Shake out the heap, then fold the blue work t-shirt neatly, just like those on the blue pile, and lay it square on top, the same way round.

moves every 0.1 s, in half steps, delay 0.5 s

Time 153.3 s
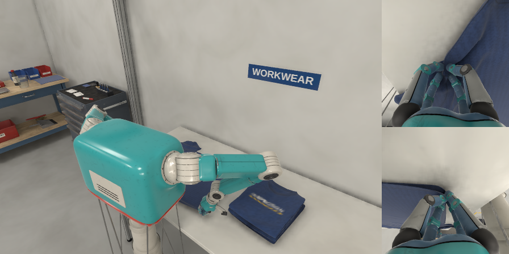C529 R505747465470593522405474480000t500498621i508500628m500511627r494500627e566645430 L404748560500600500509500600013t500511624i513500624m500485624r484500624e351645567

Lm500509500r507500499
Lt500495498i491500497m500510500r506500497
Lt500486493i478500489m500518488r519500488
Lt500478486i466500478m500529475r531500477
Lt500473480i459500468m500535465r537500468
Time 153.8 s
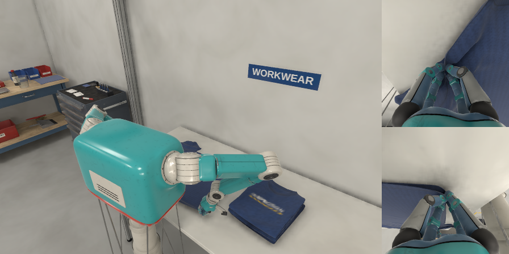C529 R505747465470593522405474480000t500498621i508500628m500511627r494500627e566645430 L404748560500600500509500600006t500509625i509500627m500490625r489500625e351645567

Lt500474481i460500469m500534468r536500470
Lm500534469
Li460500468m500534470
hold
hold
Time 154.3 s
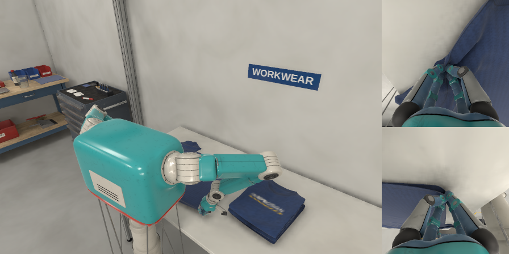C529 R505747465470593522405474480000t500498621i508500628m500511627r494500627e566645430 L404748560500600500509500600002t500508624i506500626m500493625r491500625e351645567

L498496499
L496492499
L494486500
L492482500
L488478498
L486476498
L484480497
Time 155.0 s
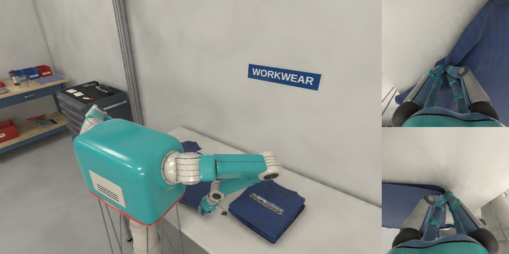C529 R505747465470593522405474480000t500498621i508500628m500511627r494500627e566645430 L404747560500600500508500600001t500508624i506500627m500493625r491500624e351645567

L482486497
L478494496
L476498495
R499498498 L473502494
L473504494
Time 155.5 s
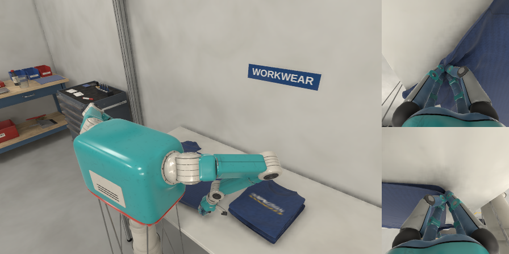C529 R505747465470593522405474480000t500498621i508500628m500511627r494500627e566645430 L401743560500600500509500600001t500508624i506500627m500493625r491500624e348641566

R499498498 L475502492e489490497
R499496496 L478502489e489496495
R498496493 L481504486e489500495
R496498493 L482504484
R493498489 L484504485
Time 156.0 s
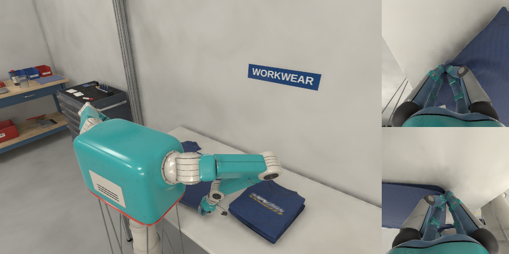C529 R505747465470593522405474480000t500498621i508500628m500511627r494500627e566645430 L395742559500600500508500600001t500508624i506500627m500493625r491500624e343639564

R493498488 L484504483
R490498484 L483504480
R488498484 L483504480
R488498484 L485504481
R490498484 L485502481
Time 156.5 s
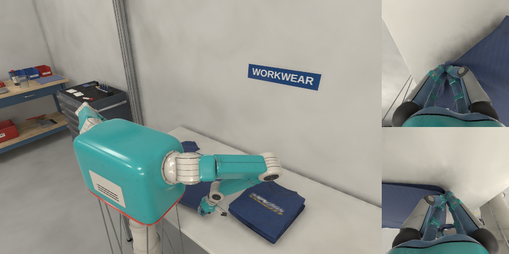C529 R504747463470593522405474480000t500498621i508500628m500511627r494500627e566645429 L390744556500600501508499600001t500508624i506500627m500493625r491500624e340638563

R490496484 L485500481
R488496484 L485500479
R489498482 L486500477
R489498482 L487500479
R488498484 L487500481
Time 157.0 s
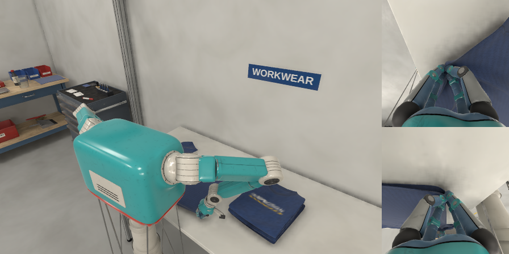C529 R502747459470593522405475480000t500498621i508500628m500511627r494500627e566648426 L386745551500600500508499600001t500508624i506500627m500493625r491500624e337640561

R490498484 L487498479
R491498487 L489498482
R491498487 L490498484
L495498490
R497498495 L497498495
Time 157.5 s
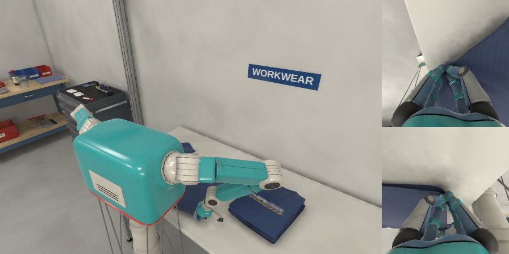C529 R499747455470593522405474480000t500498621i508500628m500511627r494500627e566650423 L382746546500600501508499600001t500508624i506500627m500493625r491500624e334640559

L499498498
L499498498
R498498499
hold
hold
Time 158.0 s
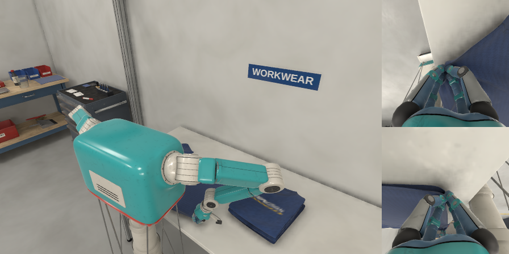C529 R497747452470593522405474480000t500498621i508500628m500511627r494500627e566652420 L380746542500600501508499600001t500508624i506500627m500493625r491500624e332641558

hold
hold
hold
hold
hold
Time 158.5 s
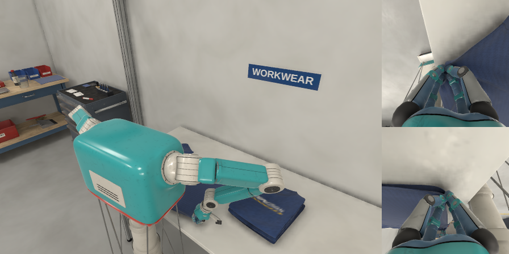C529 R497747452470593522405474480000t500498621i508500628m500511627r494500627e566652420 L380746542500600501508499600001t500508624i506500627m500493625r491500624e332641558

hold
hold
R501494498 L498496499
R501492498 L498494499
R502486501 L499490502
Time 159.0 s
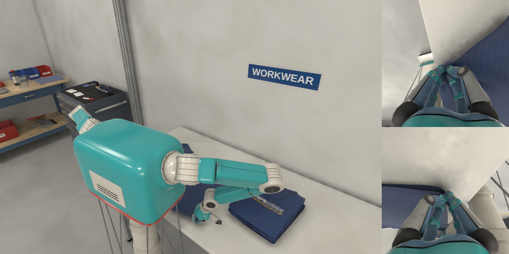C529 R497747452470593522405474480000t500498621i508500628m500511627r494500627e566652420 L380746542500600501508499600001t500508624i506500627m500493625r491500624e332641558

R502480501 L499486504e505488504
R503474503 L500482506
R507470506 L502478507
R510470509 L502478507
R509470511 L503480509
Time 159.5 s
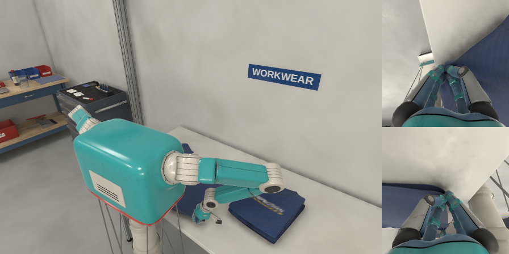C529 R497746452470593522405474480000t500498621i508500628m500511627r494500627e566652420 L380745542500600501508499600001t500508624i506500627m500493625r491500624e331641558

R511470514 L507480512
R513472519e505460518 L509480513
R516474524 L511482514
R517476526 L514484517
R520480529 L513486519
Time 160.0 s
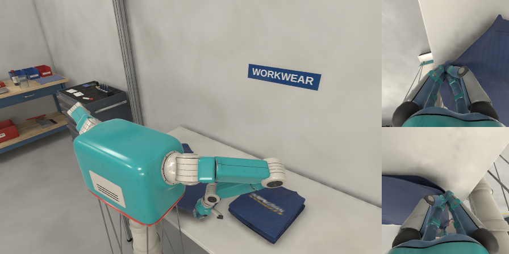C529 R499740454470593522405474480000t500498621i508500628m500511627r494500627e567646420 L380741544500600500508499600001t500508624i506500627m500493625r491500624e331636558

R522482530 L515488521
R520486531 L515492521
R523488534 L515492521
R524490532 L516492522
R523492534 L516494524
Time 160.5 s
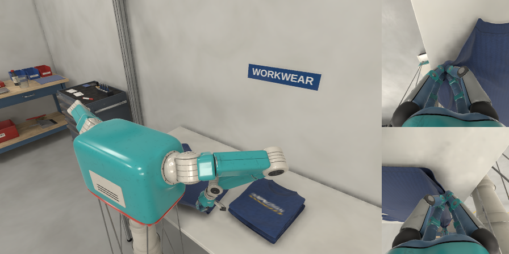C529 R503733460470593522405474480000t500498621i508500628m500511627r494500627e568636425 L383737548500600501508499600001t500508624i506500627m500493625r491500624e332633558

R523496534 L516496524
R523500534 L516500524
R523504534 L515502521
R523506534 L515504521
R522506532 L515506521e519500512
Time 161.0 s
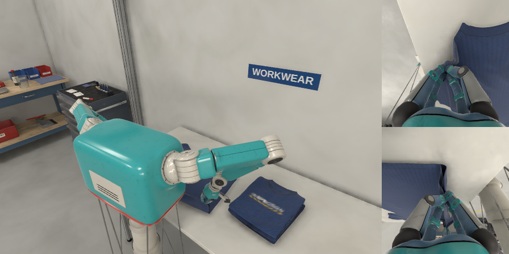C529 R510730469470593522405474480000t500498621i508500628m500511627r494500627e567627431 L387735554500600500509500600001t500508624i506500627m500493625r491500624e334632560

R520508529 L515506519e520506510
R519514527 L513508519e515510507
R519518527 L512510516e517512507
R516522524 L511514514e517512507
R515522521 L509514511e515512507
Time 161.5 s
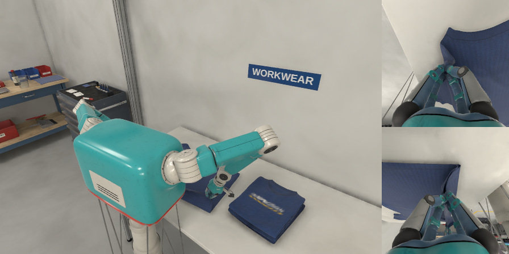C529 R516731478470593522405474480000t500498621i508500628m500511627r494500627e564621441 L391736560500600500509500600001t500508624i506500627m500493625r491500624e338633562

R512522516 L507514511
R509522511 L504516507
R507524511 L505516506
R506526508 L503516505
R505522506 L503514503
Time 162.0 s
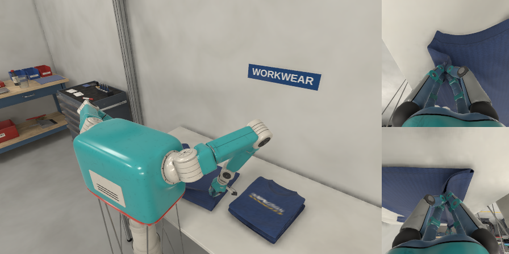C529 R521736486470593522405474480000t500498621i508500628m500511627r494500627e559621451 L395739565500600500509500600001t500508624i506500627m500493625r491500624e342636564

R503516503 L501510502
R502510501 L500506500
R500506500 L498504499
hold
hold
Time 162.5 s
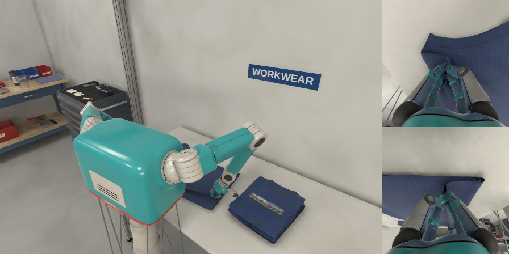C529 R524744490470593522405474480000t500498621i508500628m500511627r494500627e556625457 L396745567500600500508500600001t500508624i506500627m500493625r491500624e345639565

hold
Lt500478484i464500472m500530474r532500475
Lt500493492i484500487m500513487r515500488
Lt500512499i509500496m500491496r493500497
Lt500516500i518500497m500483499r485500499
Lt500517501i520500497m500481500r483500500
Lt500509500i515500499m500487501r488500501
Lt500502500i506500500m500495501r495500501
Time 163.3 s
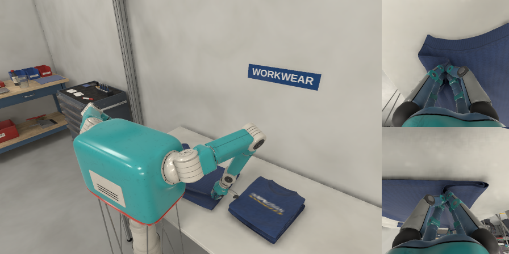C529 R524746490470593522405475480000t500498621i508500628m500511627r494500627e556628458 L397746568500600500508500600001t500508624i506500627m500493625r491500624e346641566

Lr499500501
hold
Lm500501500r501500500
hold
hold
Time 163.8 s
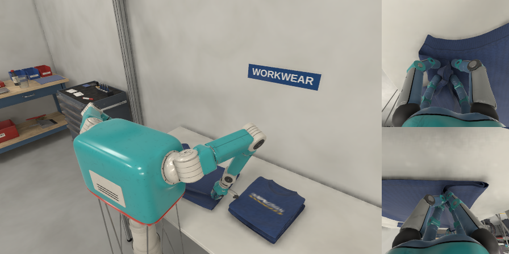C529 R524746490470593522405475480000t500498621i508500628m500511627r494500627e556628458 L397746568500600500509500600036t500525623i524500622m500476622r476500622e346641566

R499498498 L498492499t500509500i508500500m500492500r492500500
R499496498 L498484499498498499500t500510500i509500500m500490500r490500500
R497494495 L496472499497498497500i508500500
R495490494 L494460498497498497500
R496490493 L493454496497496495500
R496490493 L493452494497496495500
R494492492 L493458488495496494500
R495494490 L493464483495494496500
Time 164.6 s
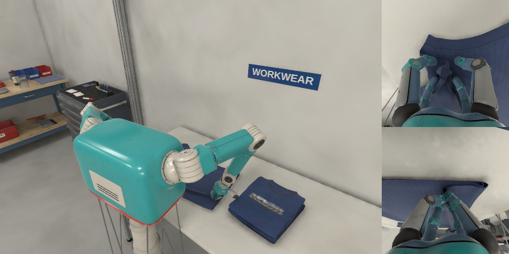C529 R524746490470593522405475480000t500498621i508500628m500511627r494500627e556628458 L396744568501600499508501600051t500533623i532500623m500468623r468500623e346640565

R495494490 L490470476497494497500
R494496492 L490472466497494497500
R494498492 L488474457497494497500
R497500491 L488476450497494495500
R497502491 L488480442497494495500e477484485
